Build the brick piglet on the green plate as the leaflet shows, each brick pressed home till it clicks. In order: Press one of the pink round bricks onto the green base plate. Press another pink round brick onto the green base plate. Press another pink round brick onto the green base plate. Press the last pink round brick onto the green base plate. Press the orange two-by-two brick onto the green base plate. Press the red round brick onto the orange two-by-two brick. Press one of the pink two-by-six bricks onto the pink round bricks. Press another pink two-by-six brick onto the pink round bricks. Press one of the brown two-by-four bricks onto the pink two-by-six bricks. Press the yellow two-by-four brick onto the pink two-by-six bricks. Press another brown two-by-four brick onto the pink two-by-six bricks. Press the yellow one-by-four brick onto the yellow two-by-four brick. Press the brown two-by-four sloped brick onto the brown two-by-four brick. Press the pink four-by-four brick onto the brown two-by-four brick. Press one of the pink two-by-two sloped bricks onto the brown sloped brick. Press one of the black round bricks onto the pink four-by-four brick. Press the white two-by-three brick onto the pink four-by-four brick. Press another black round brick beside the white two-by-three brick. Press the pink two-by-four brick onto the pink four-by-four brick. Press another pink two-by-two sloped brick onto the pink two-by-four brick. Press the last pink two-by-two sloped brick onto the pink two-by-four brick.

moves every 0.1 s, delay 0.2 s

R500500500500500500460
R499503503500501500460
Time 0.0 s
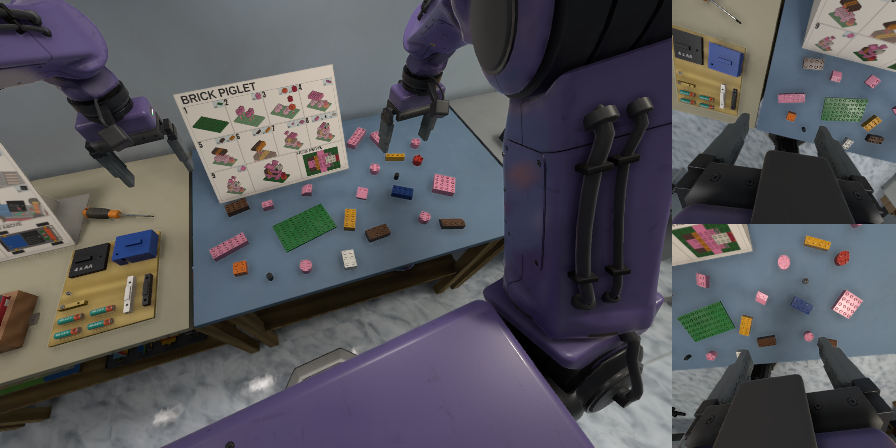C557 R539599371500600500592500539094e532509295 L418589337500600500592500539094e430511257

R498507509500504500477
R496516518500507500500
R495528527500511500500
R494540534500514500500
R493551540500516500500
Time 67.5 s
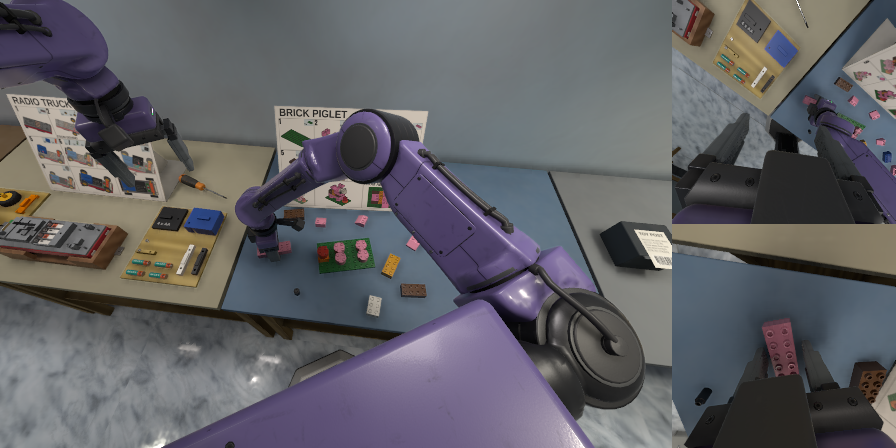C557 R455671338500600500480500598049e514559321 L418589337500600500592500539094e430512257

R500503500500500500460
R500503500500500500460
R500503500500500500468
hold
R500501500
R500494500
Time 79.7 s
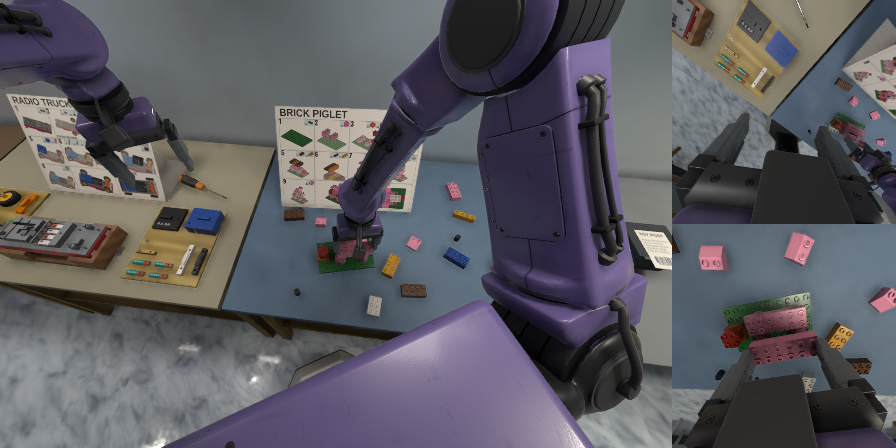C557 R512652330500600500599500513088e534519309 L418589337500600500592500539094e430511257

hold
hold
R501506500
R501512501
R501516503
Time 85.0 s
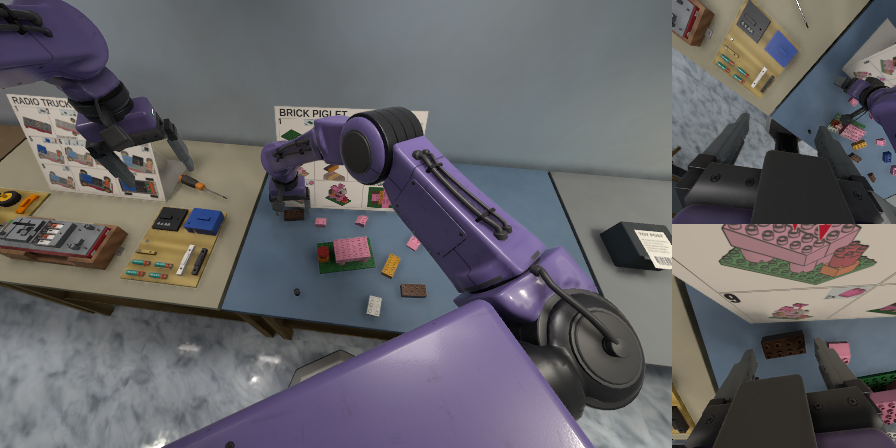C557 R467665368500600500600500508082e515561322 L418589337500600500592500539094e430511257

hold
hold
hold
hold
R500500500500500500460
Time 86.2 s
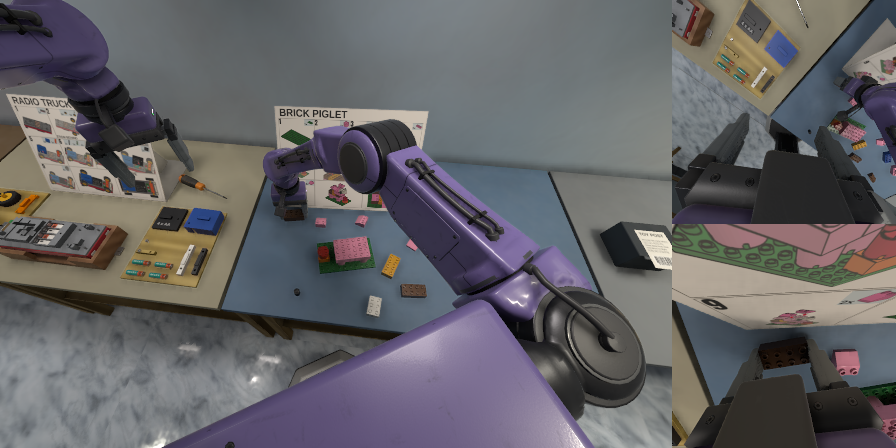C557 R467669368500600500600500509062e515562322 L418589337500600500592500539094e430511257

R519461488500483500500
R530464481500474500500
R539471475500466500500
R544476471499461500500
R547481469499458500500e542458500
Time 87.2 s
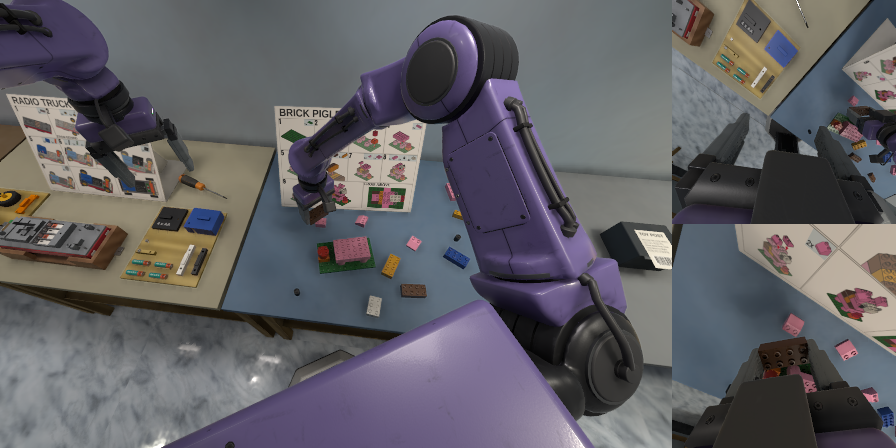C557 R490650354500600501571500571062e537531321 L418589337500600500592500539094e430512257

R548503468499457500500
R548505469499457499500
R544507470500459499500
R540509473500464499500e530497499
R532510478500471500500e523499500
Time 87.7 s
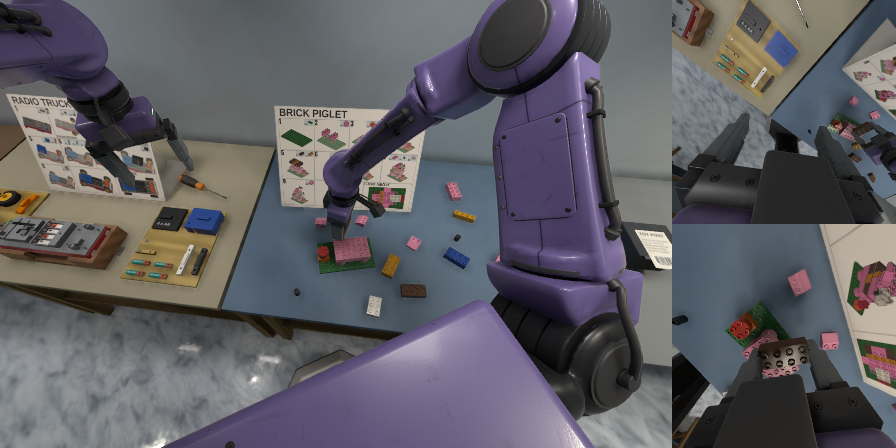C557 R508651343500600500522500598062e551526320 L418589337500600500592500539094e430512257

R523511484500479500500e516502502
R515509490500486500500e508503502
Re503503502
hold
hold
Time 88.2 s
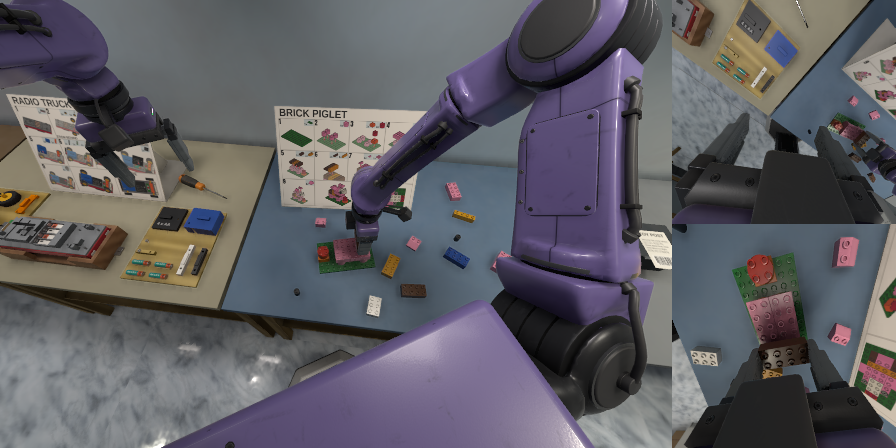C557 R518654336500600500489500599062e557526321 L418589337500600500592500539094e430511257

R500500500
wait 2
R500503500
R500505500
R500508500
R500509500
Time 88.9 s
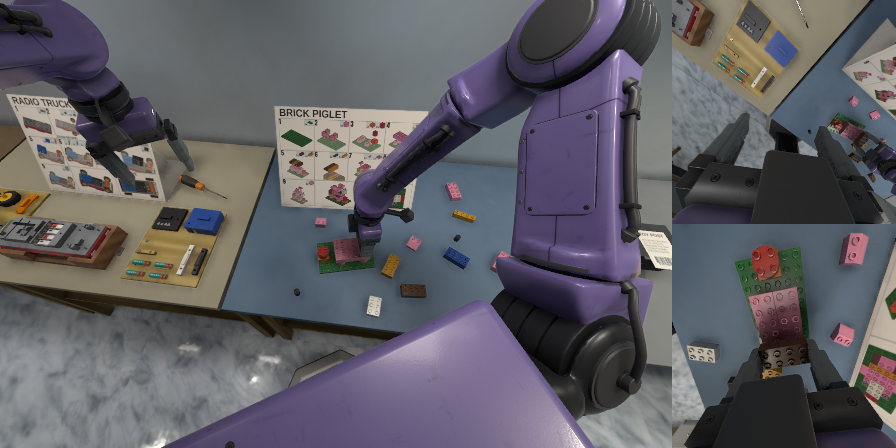C557 R519656336500600500487500599062e557527321 L418589337500600500592500539094e430512257

R500513499
R500516499
R500517500
R501516500
R501515501
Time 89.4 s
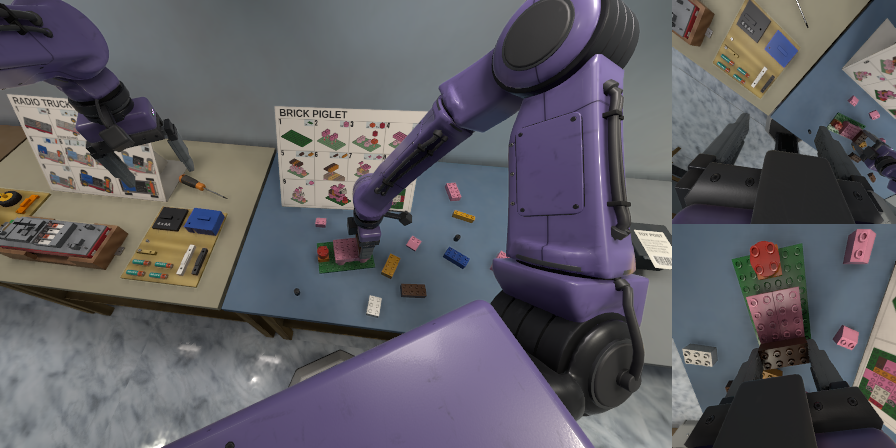C557 R519658336500600501487499599062e555529323 L418589337500600500592500539094e430512258

R501514501
R501508501
R501502501
R501501501
hold
hold
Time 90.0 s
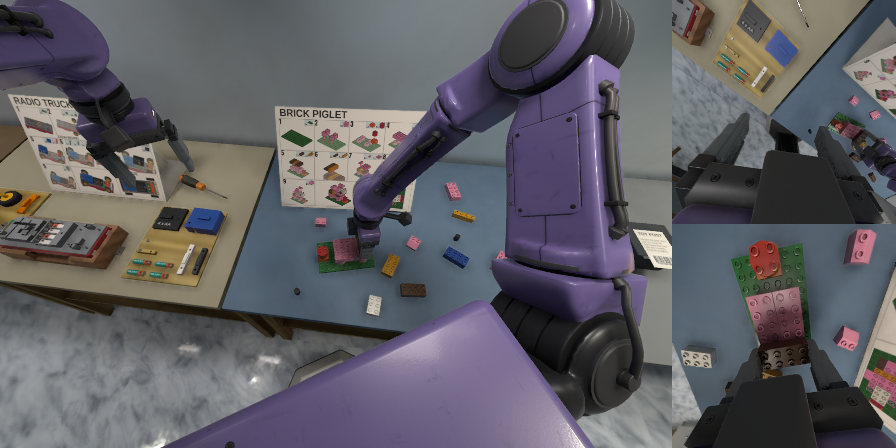C557 R519658336500600501487499599062e555528322 L418589337500600500592500539094e430512257

hold
hold
hold
R501501500499500500514
hold
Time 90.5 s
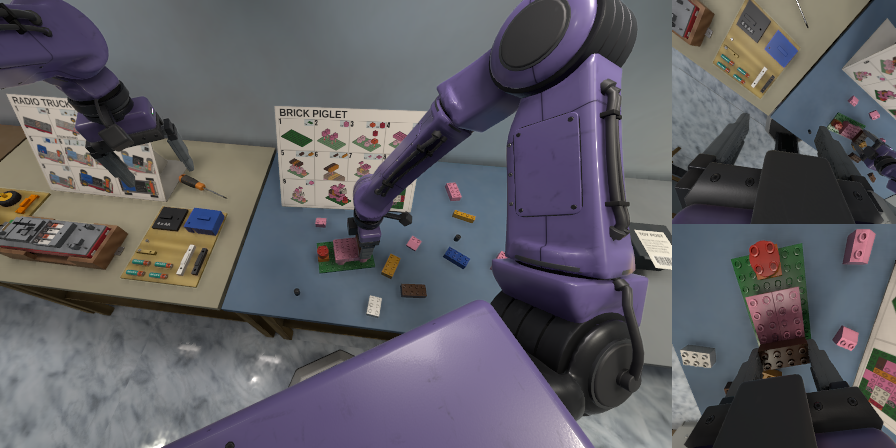C557 R519658336500600501487499599062e555528322 L418589337500600500592500539094e430511257

hold
hold
R500498499
R499491499
R499482499
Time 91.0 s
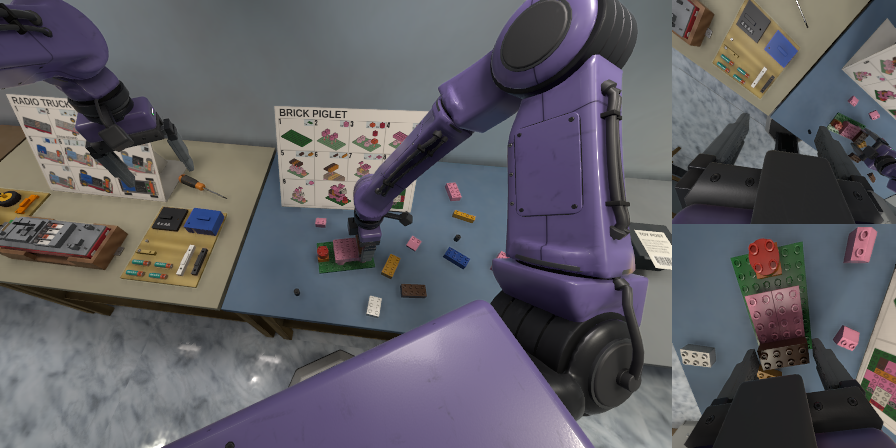C557 R519658336500600500487500599076e555529322 L418589337500600500592500539094e430511257

R500469500
R500459500
R500460500
R500467499
R500480499
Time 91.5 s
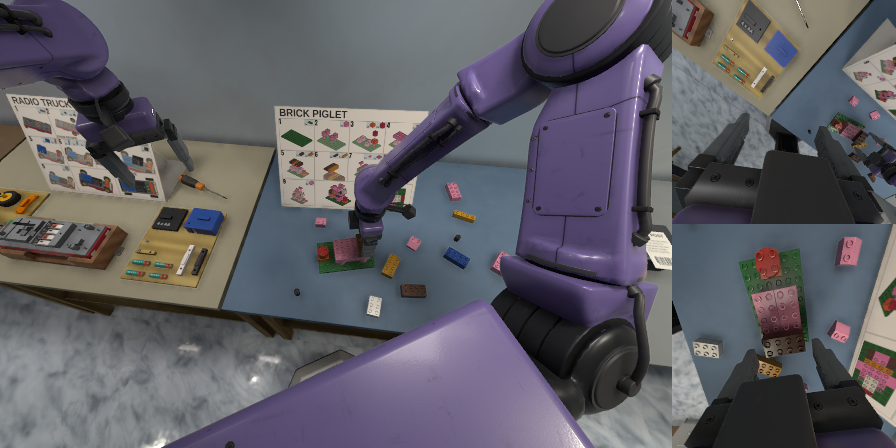C557 R519648336500600500487500599076e562523317 L418589337500600500592500539094e430512257

hold
hold
hold
hold
B500500499
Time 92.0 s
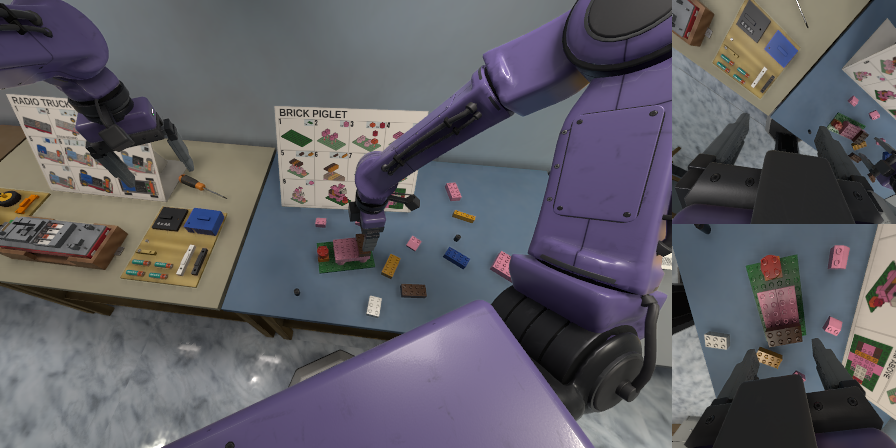C557 R519643335500600500487500599076e565520315 L418589337500600500592500539094e430511257

B500500489
B499500472
R501500500 L501500501 B499500452
R503500500 B499500441
L504499501 B499500441
B499500453
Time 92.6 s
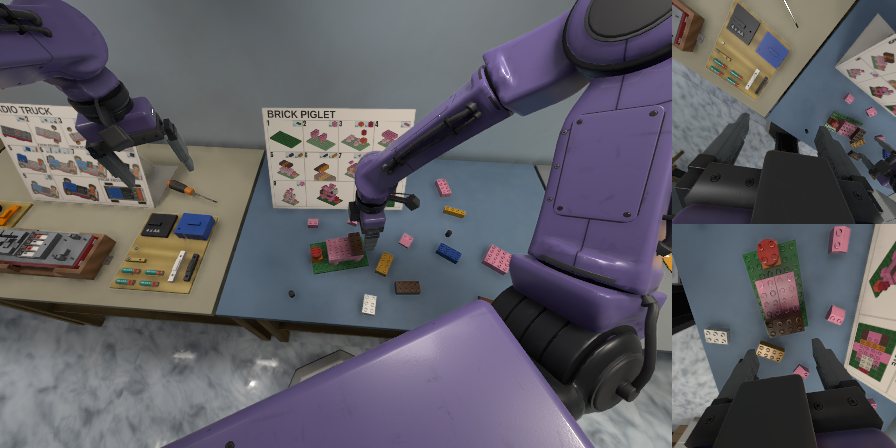C557 R519643336500600500487500599076e565520315 L418589337500600500592500539094e430512257

B499500472
L497500498
R497500499 L496501498
hold
hold
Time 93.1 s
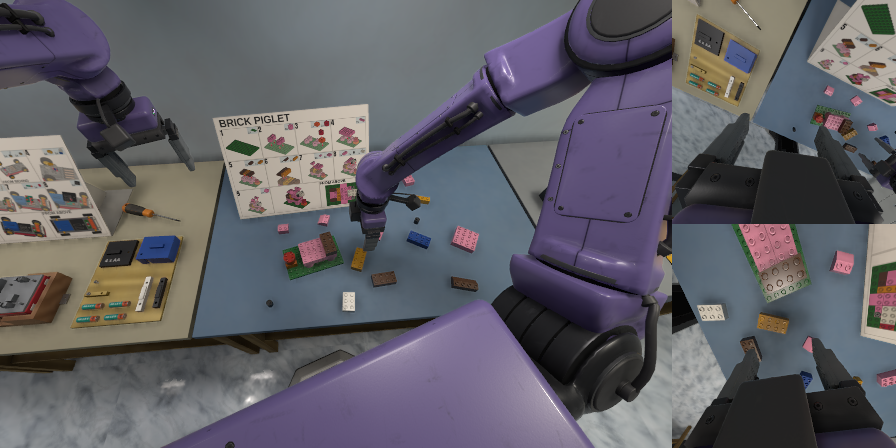C557 R519643335500600500487500599076e565520315 L418589337500600500592500539094e430512257

hold
R500500500
hold
hold
hold
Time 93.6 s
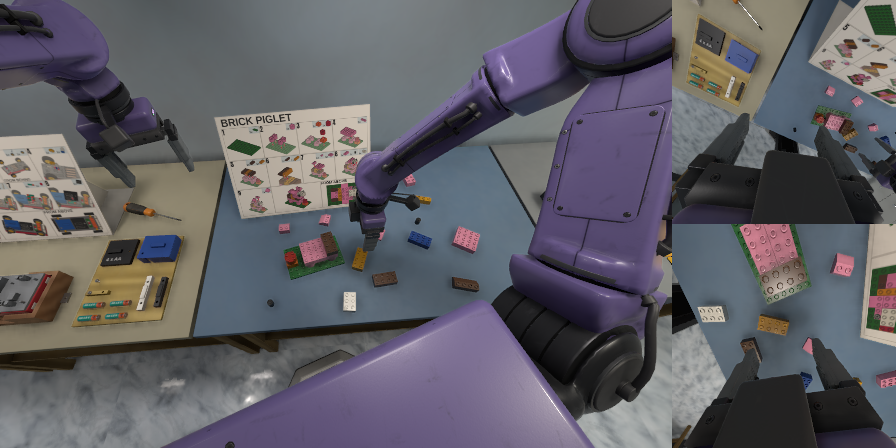C557 R519643335500600500487500599076e564520315 L418589337500600500592500539094e429512257

hold
hold
R500505498500505500506
R498511495500510500500
R497522492500518500500
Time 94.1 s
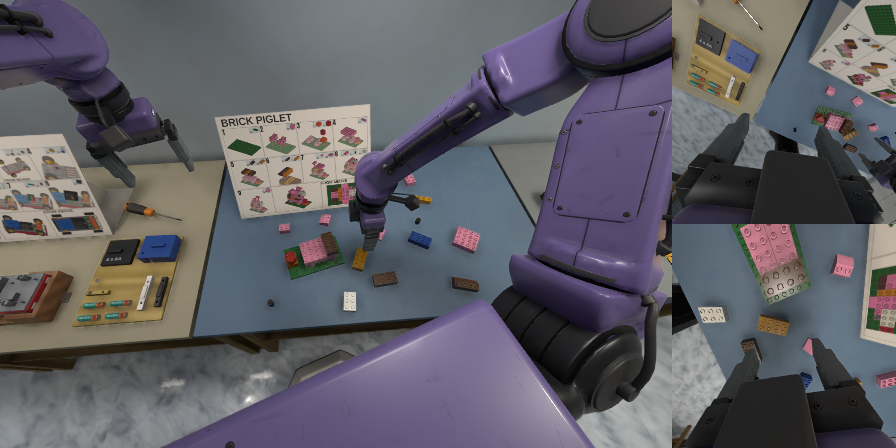C557 R519643335500600500487500599076e564520315 L418589337500600500592500539094e430511257

R496532489500524500500
R495539488500527500500
R495541488500526500500
R496535490500521500500
R497527493500515500500
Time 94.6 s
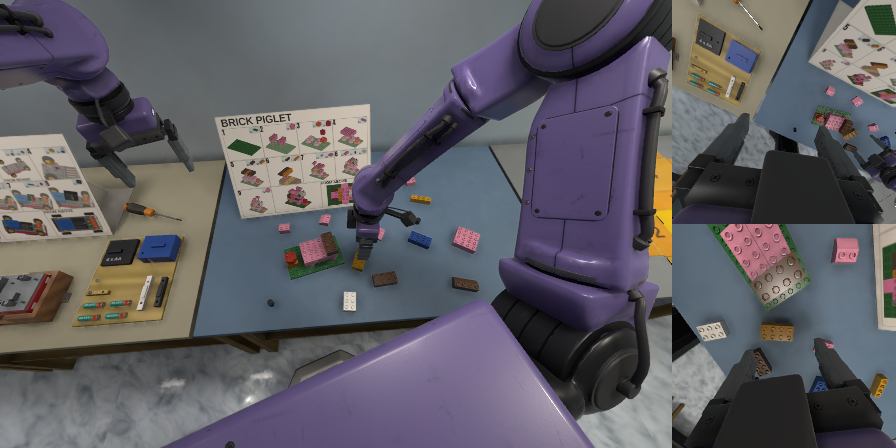C557 R518653332500600500513500599082e550523317 L418589337500600500592500539094e430511257

R499517496500509500500
hold
hold
hold
hold
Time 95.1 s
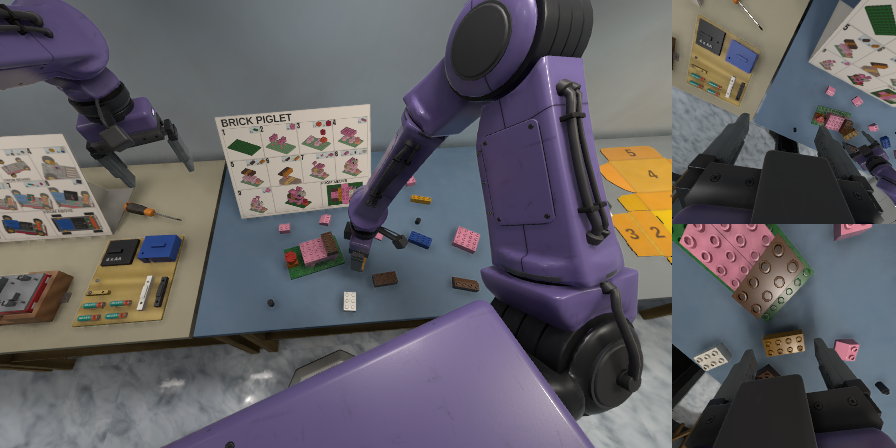C557 R517661330500600500529500596082e541526319 L418589337500600500592500539094e430511257

hold
hold
hold
R501500499
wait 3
R500511500
R499521500
R499526500
R499522501
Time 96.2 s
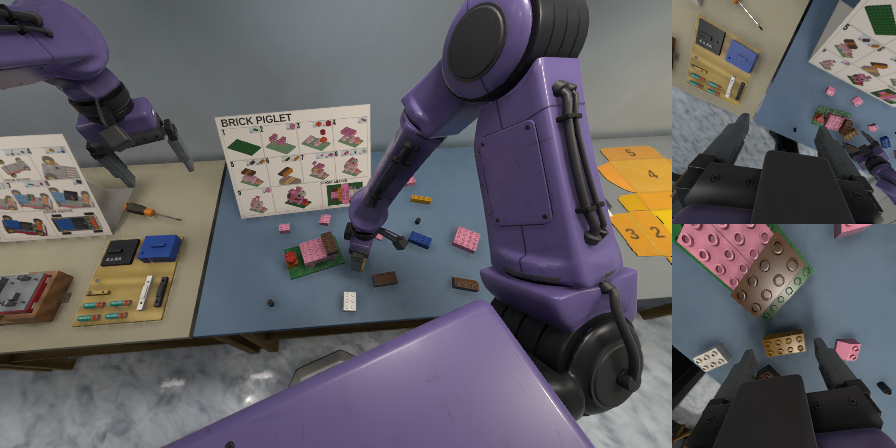C557 R517662330500600500529500596082e539528319 L418589337500600500592500539094e430512257

R500514501501501501500
hold
hold
R500500499500500500500
hold
